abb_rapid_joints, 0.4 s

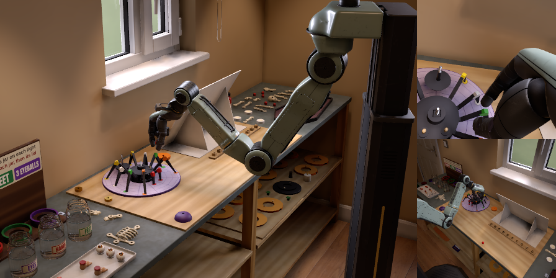R joints 13 24 110 -16 -98 37, 665 -163 134, 15 12 -98, 60 -80 0, 8, tips 19 37 148, 21 76 150, 8 53 89, -13 49 79. Torso joints 548. Base. Camera 281 1857 979, 9 -92 -37, -100 -10 1
MoveAbsJ [12.6,24.0,109.9,-16.0,-98.3,37.0], vmax, fine, tool0;
g_MoveTo 8.4;
Set_thumb [19.2,37.0,148.0];
Set_index [21.0,76.0,149.9];
Set_middle [8.2,53.0,88.9];
Set_ring [-13.3,48.6,79.3];
Set_torso [548.4];
Set_base [0.0,0.0,0.0];

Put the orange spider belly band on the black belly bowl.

MoveAbsJ [17.6,27.0,105.2,-6.0,-95.8,11.1], vmax, fine, tool0;
Set_thumb [19.2,36.8,148.1];
Set_index [20.7,75.3,149.9];
Set_middle [8.2,52.0,89.9];
